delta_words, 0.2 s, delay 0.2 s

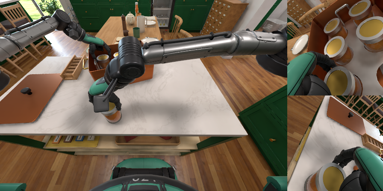R -129 302 187, 0 100 -1, -97 1 26, 62, tips 15 8 124, 24 85 125, 6 85 125, -10 42 56, -22 41 51. L -244 316 528, 1 100 0, -82 1 -57, 62, tips 16 -8 125, 23 -86 126, 6 -84 125, -10 -43 55, -22 -42 51. Base. Head 0 43. Camera 416, 0 79 61, 100 0 0

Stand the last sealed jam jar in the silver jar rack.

R up 1 near 1 close 14t502533494i498483498m500483497r500500500l500500500 L near 1 close 12t500501500i500499500m500499500r500500500l500500500 B500500500
